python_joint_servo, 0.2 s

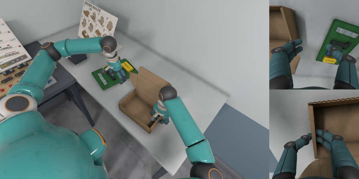R joints 83 41 -60 93 82 -97 -25, 479 -87 57, -1 0 -100, -3 100 0, 4, tips 0 -11 144, 12 10 146, -12 11 146. L joints 80 66 -50 104 90 -99 -34, 478 234 141, 9 -3 -100, -2 100 -3, 65, tips 0 42 145, 12 -40 146, -12 -40 146. Torso joints 475. Base. Camera 144 -219 759, 44 41 -80, 70 -71 2
right.servo_j([1.440, 0.720, -1.046, 1.626, 1.435, -1.701, -0.435])
right.gripper.move(0.004)
right.move_thumb(0.000, -0.011, 0.144)
right.move_index(0.012, 0.010, 0.146)
right.move_middle(-0.012, 0.011, 0.146)
left.servo_j([1.392, 1.154, -0.878, 1.822, 1.565, -1.719, -0.588])
left.gripper.move(0.065)
left.move_thumb(0.000, 0.042, 0.145)
left.move_index(0.012, -0.040, 0.146)
left.move_middle(-0.012, -0.040, 0.146)
torso.move(0.475)
base.move(0.000, 0.000, 0.000)

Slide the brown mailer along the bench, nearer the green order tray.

right.servo_j([1.438, 0.724, -1.045, 1.634, 1.435, -1.702, -0.431])
right.gripper.move(0.000)
right.move_thumb(0.000, 0.006, 0.136)
right.move_index(0.012, -0.004, 0.140)
right.move_middle(-0.012, -0.002, 0.141)
left.servo_j([1.392, 1.154, -0.878, 1.828, 1.567, -1.721, -0.582])
left.move_thumb(0.000, 0.041, 0.145)
base.move(0.044, 0.018, -0.003)
